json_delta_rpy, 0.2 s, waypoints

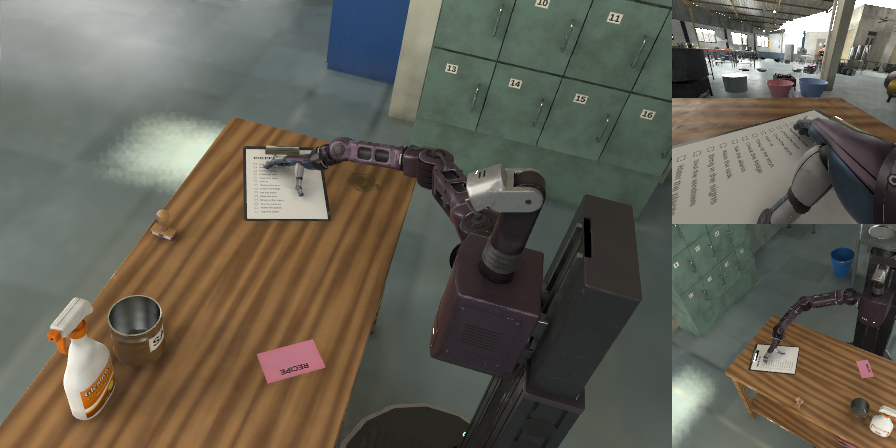R 601 -447 763, 33 51 -79, 88 -48 6, 81, tips 14 -31 89, 18 110 90, 4 111 90, -6 114 85, -25 105 71. Camera 201 875 1901, 13 -73 -68, -96 -27 11

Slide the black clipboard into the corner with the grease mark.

{"arm": {"position": {"x": -40.3, "y": -11.2, "z": -5.5}, "rotation": {"roll": 1.0, "pitch": 1.1, "yaw": -5.5}, "thumb": {"thumb_x": -1.7, "thumb_y": 0.4, "thumb_z": -0.3}, "index": {"index_x": 0.0, "index_y": -0.1, "index_z": -0.4}, "middle": {"middle_x": -1.2, "middle_y": -0.5, "middle_z": 0.8}, "ring": {"ring_x": -4.0, "ring_y": -5.0, "ring_z": 4.0}, "little": {"little_x": -0.6, "little_y": 0.8, "little_z": -1.3}}}
